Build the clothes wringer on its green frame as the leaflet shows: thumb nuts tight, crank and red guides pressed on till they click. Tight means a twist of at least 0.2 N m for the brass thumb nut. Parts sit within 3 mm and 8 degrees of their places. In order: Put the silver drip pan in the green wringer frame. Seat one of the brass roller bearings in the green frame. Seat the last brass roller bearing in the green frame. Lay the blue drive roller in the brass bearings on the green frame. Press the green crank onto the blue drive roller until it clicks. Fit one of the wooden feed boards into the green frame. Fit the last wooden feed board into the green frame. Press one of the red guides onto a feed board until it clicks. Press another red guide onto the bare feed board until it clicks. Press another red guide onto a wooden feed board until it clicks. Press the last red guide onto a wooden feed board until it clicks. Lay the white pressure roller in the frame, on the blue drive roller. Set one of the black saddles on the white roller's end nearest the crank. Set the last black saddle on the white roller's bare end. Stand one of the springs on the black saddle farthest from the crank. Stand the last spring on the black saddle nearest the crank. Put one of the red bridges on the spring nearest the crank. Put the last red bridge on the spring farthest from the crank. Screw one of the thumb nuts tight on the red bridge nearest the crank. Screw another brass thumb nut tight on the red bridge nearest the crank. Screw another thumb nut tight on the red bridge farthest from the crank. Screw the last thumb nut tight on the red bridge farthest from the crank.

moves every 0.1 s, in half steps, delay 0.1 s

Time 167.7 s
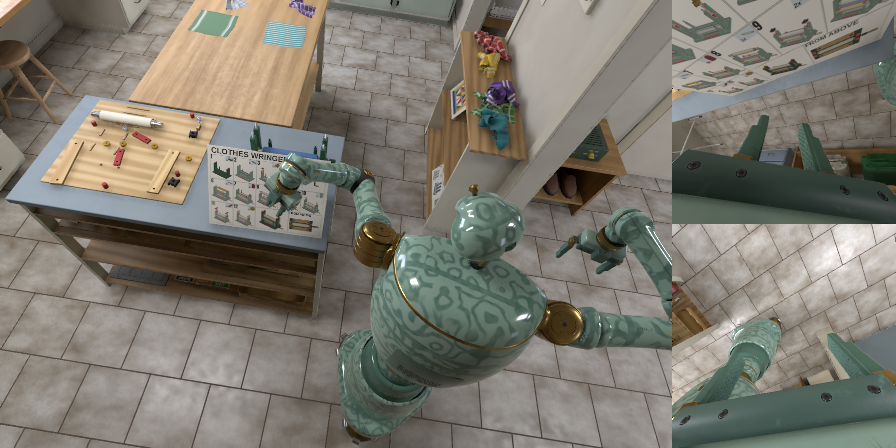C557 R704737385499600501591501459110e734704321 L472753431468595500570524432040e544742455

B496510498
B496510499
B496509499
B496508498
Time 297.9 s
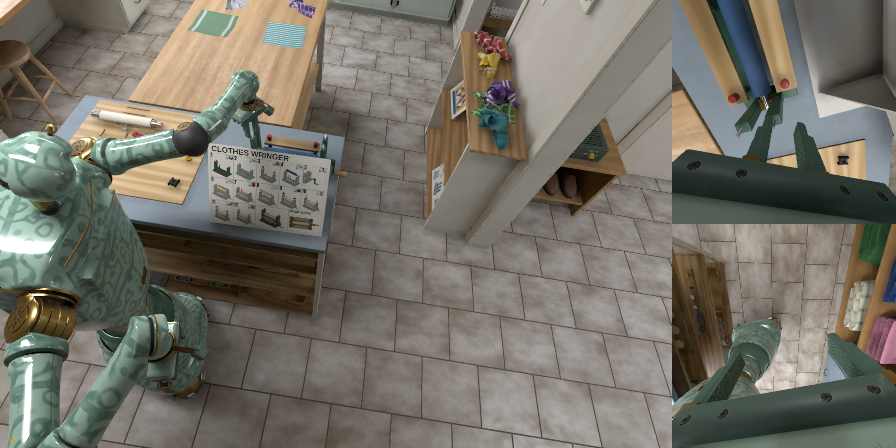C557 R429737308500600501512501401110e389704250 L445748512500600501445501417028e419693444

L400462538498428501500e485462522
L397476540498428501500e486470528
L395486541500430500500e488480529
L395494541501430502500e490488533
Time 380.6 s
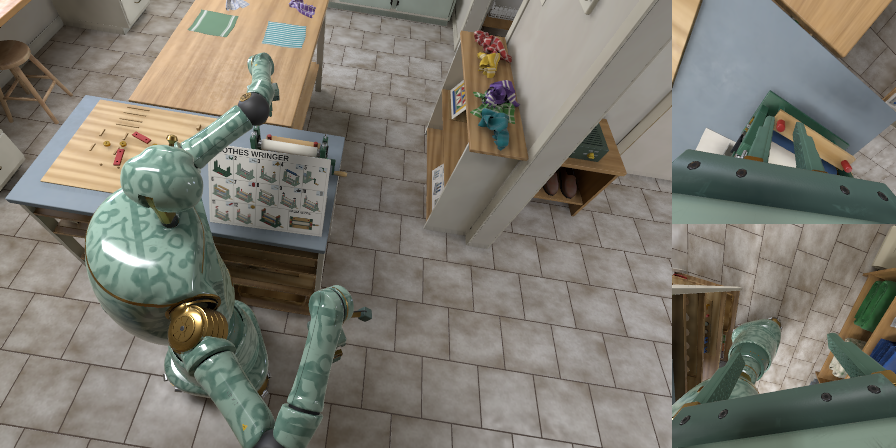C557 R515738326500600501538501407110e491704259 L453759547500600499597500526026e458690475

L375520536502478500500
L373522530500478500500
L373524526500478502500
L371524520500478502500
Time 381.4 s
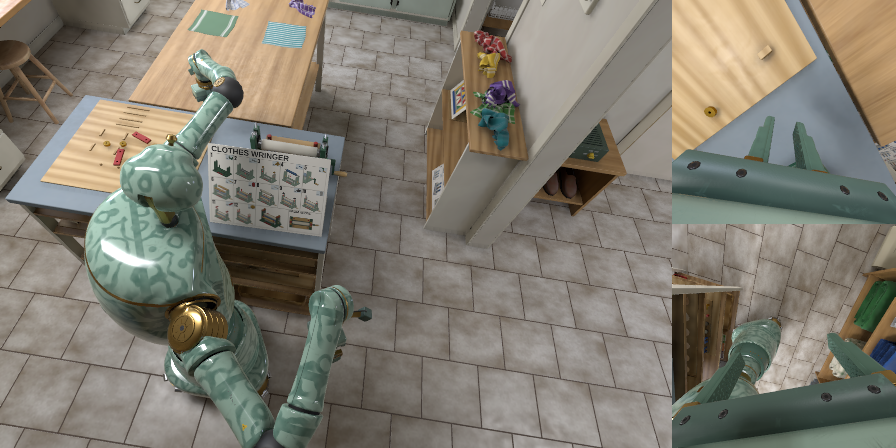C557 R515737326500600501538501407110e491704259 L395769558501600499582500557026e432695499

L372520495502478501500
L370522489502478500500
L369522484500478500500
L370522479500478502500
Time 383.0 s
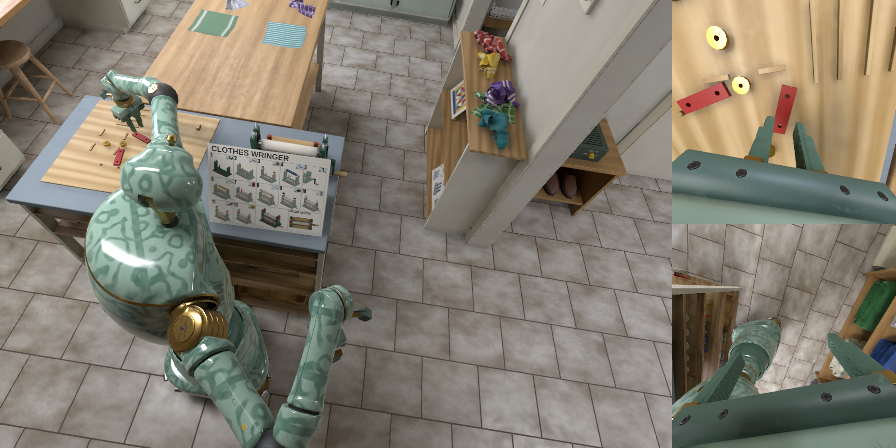C557 R515737326500600501538501407110e491704259 L323787548501600500551500586026e379712507

L500512500500498500514
L500526498
L500538498
L502544500
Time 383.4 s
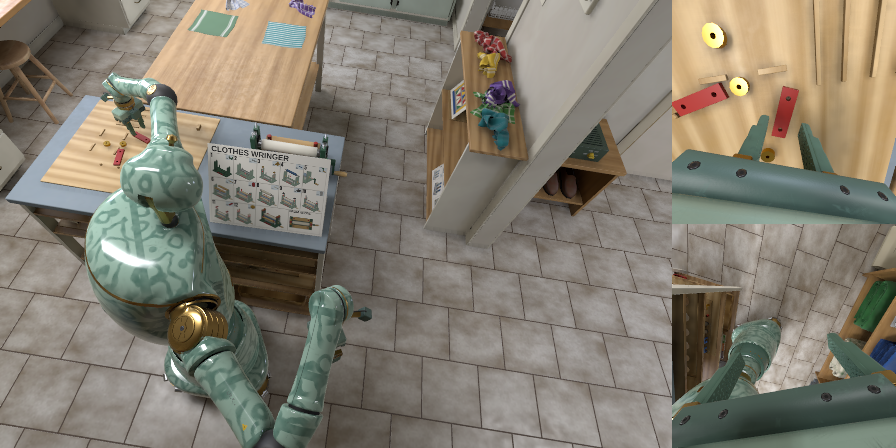C557 R515737326500600501538501407110e491704259 L323791548501600500550500586040e378713507

L500540500
L500528500
L500518500
L500512500
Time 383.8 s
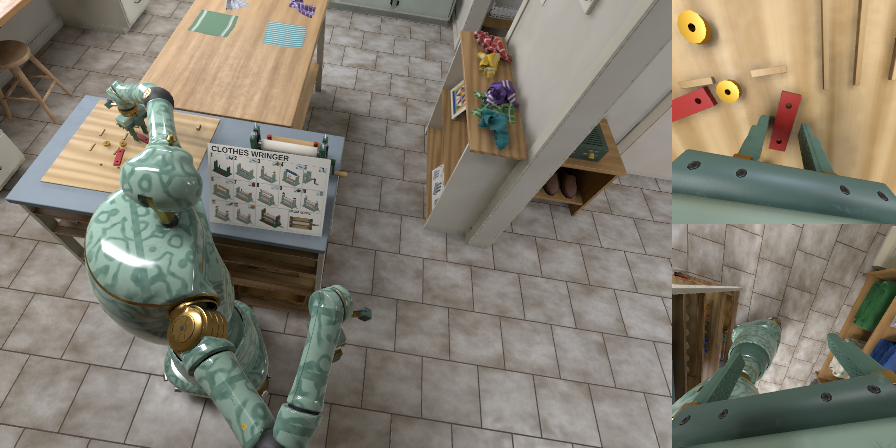C557 R515737326500600501538501407110e491704259 L323799548501600500550500586040e375715506

hold
hold
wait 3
L501500498
hold
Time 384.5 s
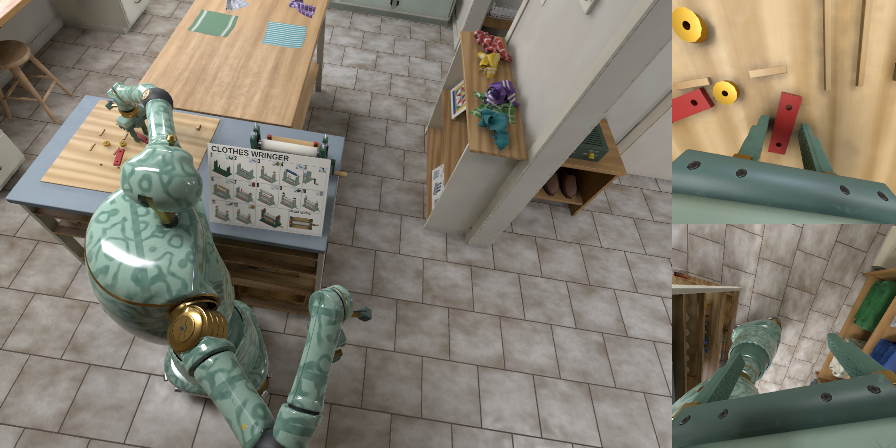C557 R515737326500600501538501407110e491704259 L323800548501600500550500586040e374716506

hold
hold
L500500500500500502460
hold
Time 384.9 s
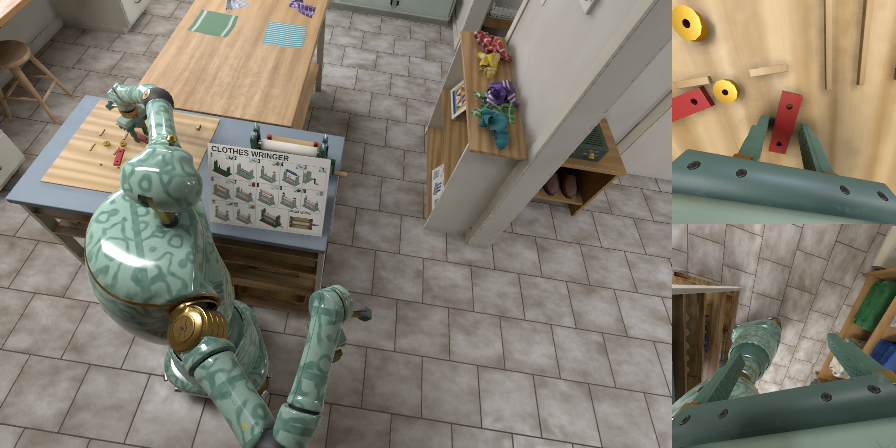C557 R515737326500600501538501407110e491704259 L324800548500600500550500586025e375716506

hold
hold
L502482500
L509452502500502500500
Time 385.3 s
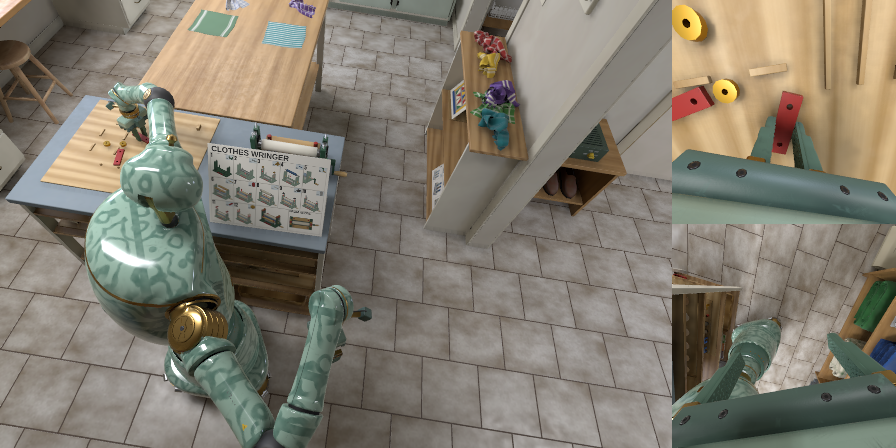C557 R515737326500600501538501407110e491704259 L324800548500600500550500586023e375716506

L539432507500508500500
Re500500500 L579430514500516500500e583454513
L610438521500520498500
L622448523498522499500
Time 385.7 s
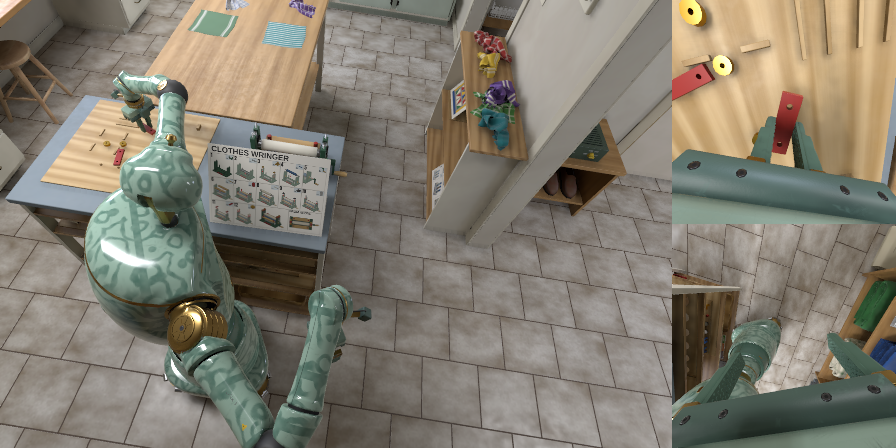C557 R515737326500600501538501407110e492704259 L338785551500600501558499581023e393706509

L627458524498522500500
L629462523500522500500
L631464523500522498500
L632464518498522499500
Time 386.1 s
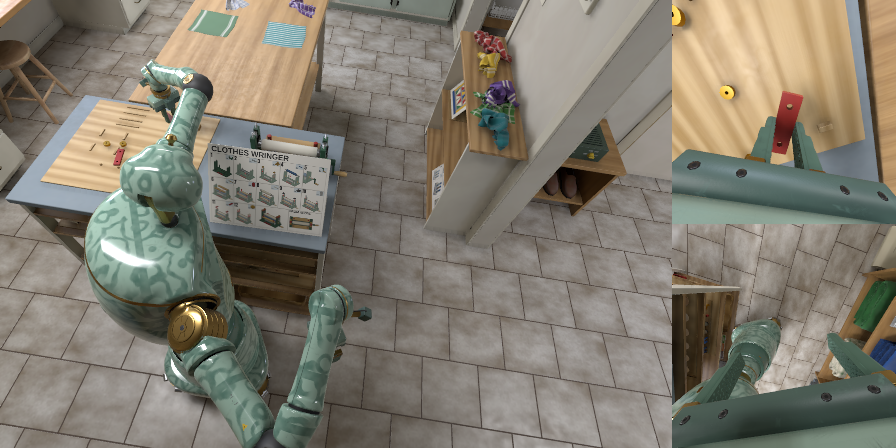C557 R515737326500600501538501407110e492704259 L362777555500600501569499572023e409701508

L631464514498522499500e579468469
L631464508500522500500e576468466
L630462504500522500500
L631462498500522498500
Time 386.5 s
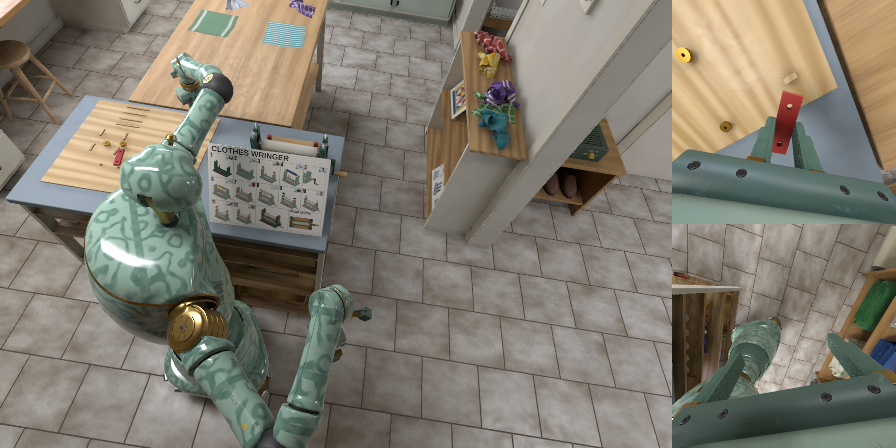C557 R515738326500600501538501407110e492704259 L393769558499600501581500559023e431693499

L630462494500522498500
L629462490500522498500
L628462484498520500500
L626462478498520500500e548476450
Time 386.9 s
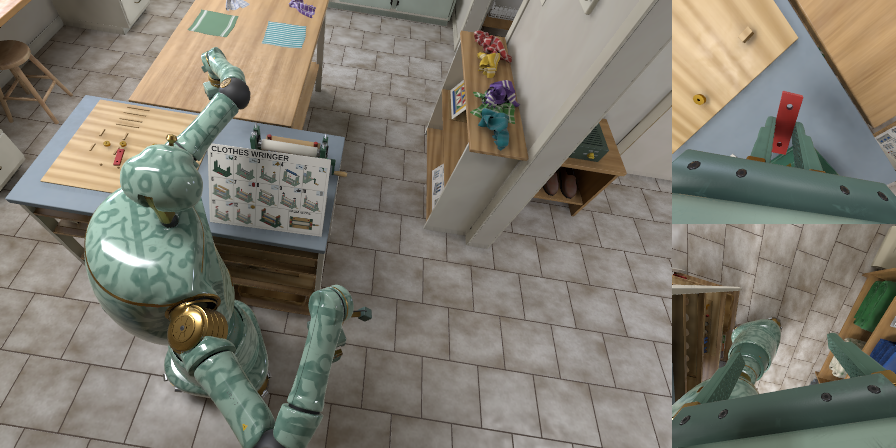C557 R515737326500600501538501407110e492704259 L421761555500600501589500545023e445689489

L627462472500522498500
L626462468500522498500
L623462463500522498500
L622462459500522498500
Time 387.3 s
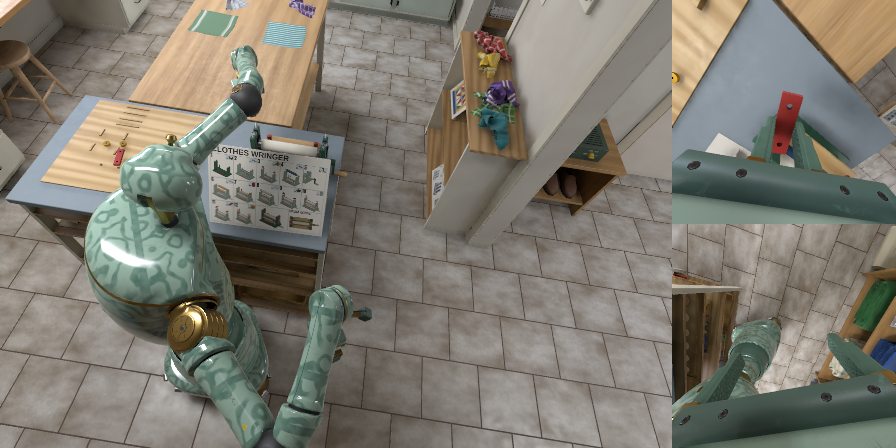C557 R515738326500600501538501407110e492704259 L448753548500600501595500530023e454685477

L620462453500520500500
L618462450500520500500
L617464446500522498500e519484457
L615464440498522499500
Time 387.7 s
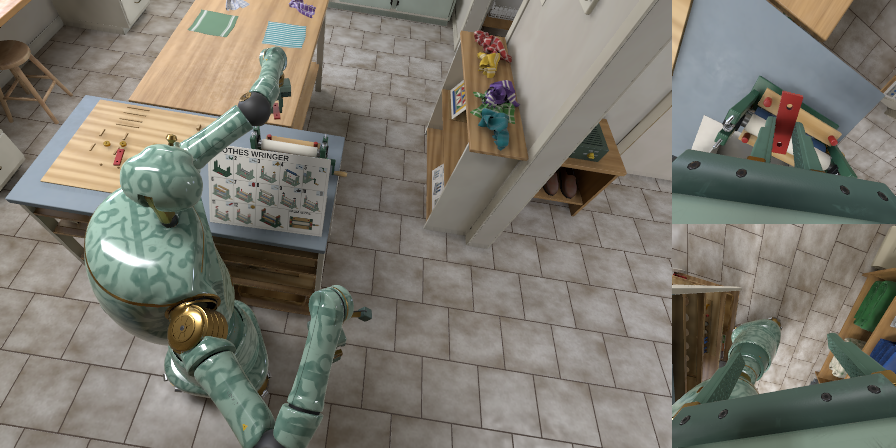C557 R515738326500600501538501407110e492704259 L473745537500600501599500515023e460683466

L614466436498522499500
L614468434500522498500
L613478432500522498500
L613492432500520500500
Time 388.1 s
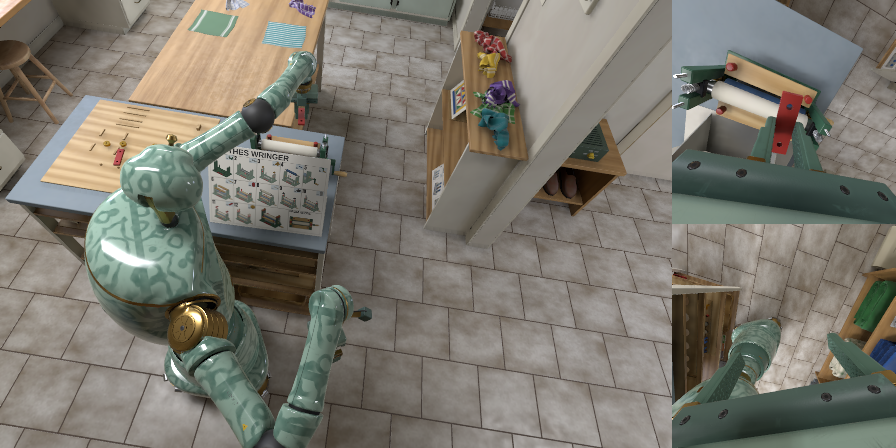C557 R515737326500600501538501407110e492704259 L495740525500600500600500501023e463682460

L599514442500518500500
L572538458500516498500
L542548476500512498500
L518542490500508498500
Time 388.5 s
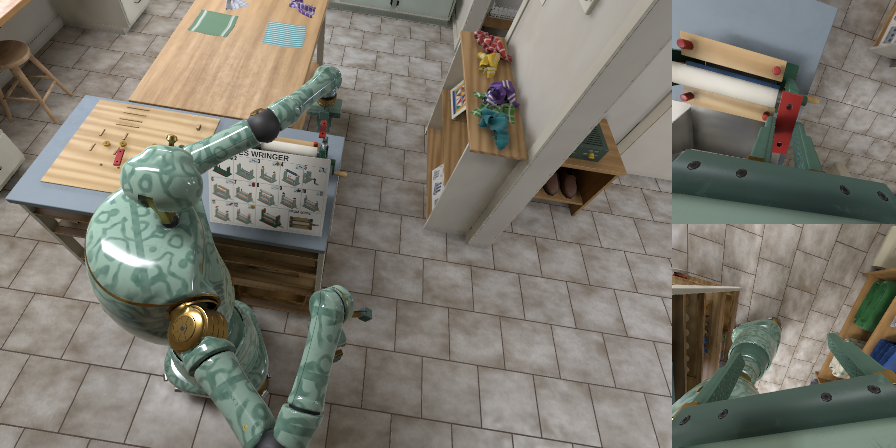C557 R515738326500600501538501407110e492704259 L513744513500600500599500488023e467688458

L505526497
hold
L498502500
hold
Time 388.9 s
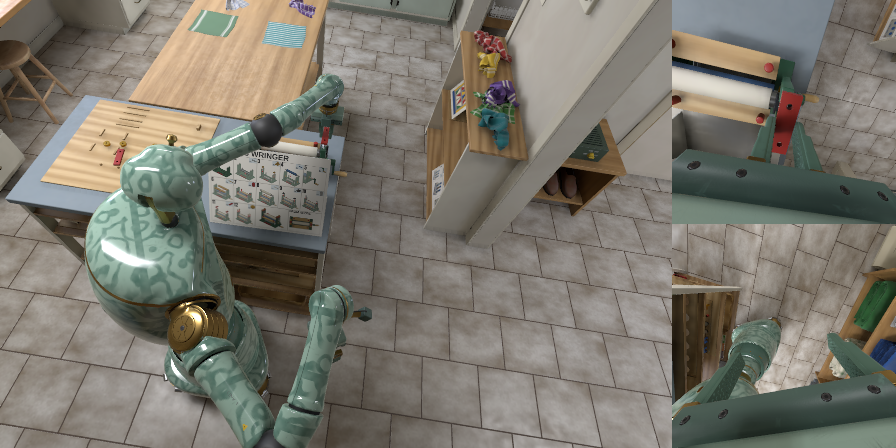C557 R515737326500600501538501407110e492704259 L515749513500600500599500486023e468692457

hold
hold
L498498500
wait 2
L496504501e499496504
L494508501
L494508501
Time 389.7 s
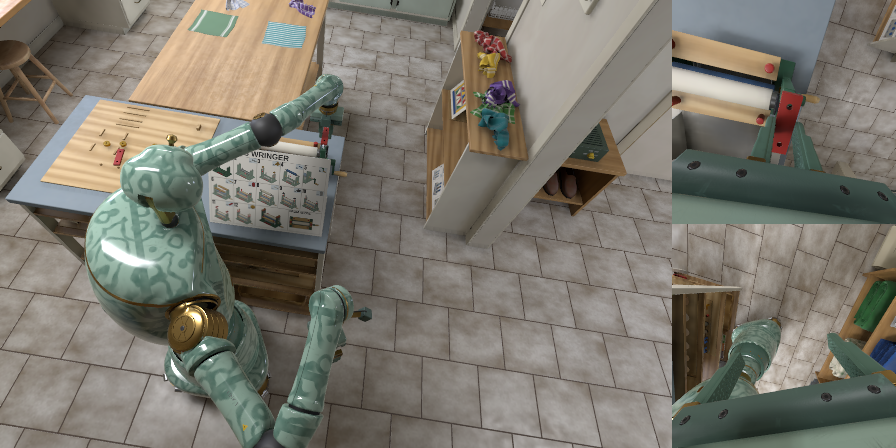C557 R515738326500600501538501407110e492704259 L514750513500600500599500486023e468692457

L498504500
hold
hold
L498500500
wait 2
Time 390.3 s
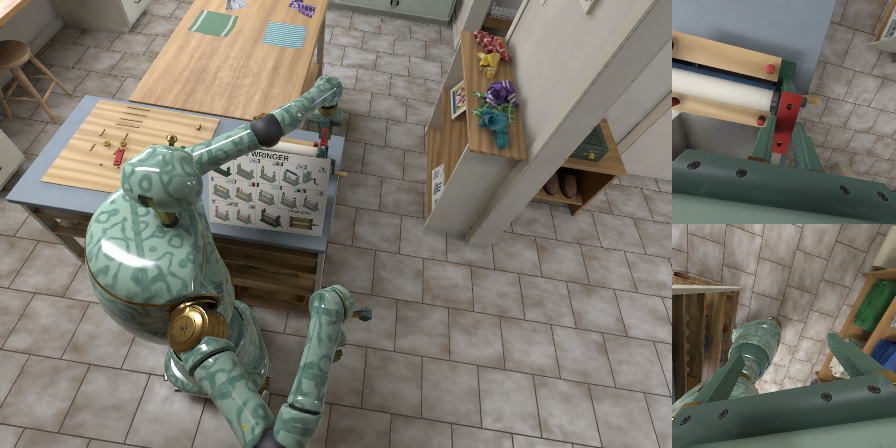C557 R515737326500600501538501407110e492704259 L514751513500600500599500486023e468692457

L500500498
L500502498499500502500
L500506498
L500508500
L500510500
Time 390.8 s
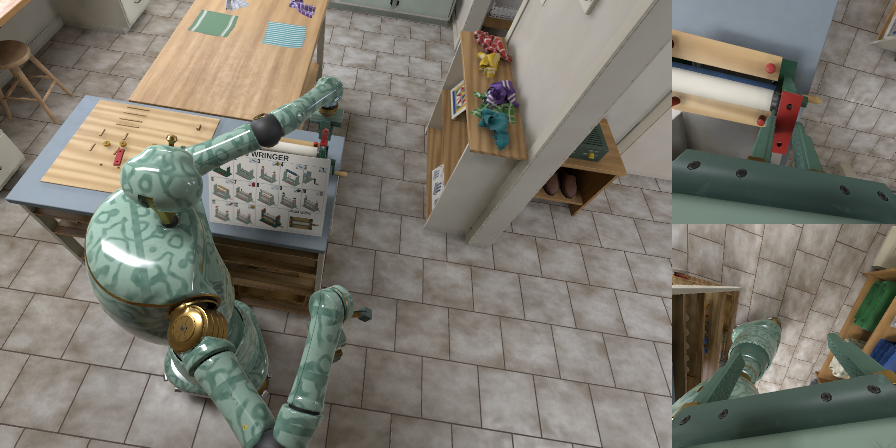C557 R515737326500600501538501407110e492704259 L514752513499600500599501486023e468693458

L500510500
L498510500
L498510500
L498510500
